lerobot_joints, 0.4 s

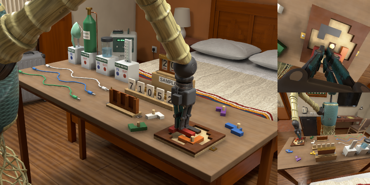R joints 143 36 -5 106 -44 -37 -2, 667 -501 69, 1 0 -100, 20 -98 0, 8. Torso joints 608. Camera -189 -1414 665, 54 76 -36, 82 -57 1
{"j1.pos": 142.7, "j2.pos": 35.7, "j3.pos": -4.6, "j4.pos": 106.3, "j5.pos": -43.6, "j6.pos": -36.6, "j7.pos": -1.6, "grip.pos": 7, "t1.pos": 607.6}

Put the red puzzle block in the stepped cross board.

{"j1.pos": 142.1, "j2.pos": 36.2, "j3.pos": -4.2, "j4.pos": 105.8, "j5.pos": -43.4, "j6.pos": -37.1, "j7.pos": -2.4, "grip.pos": 0, "t1.pos": 607.7}
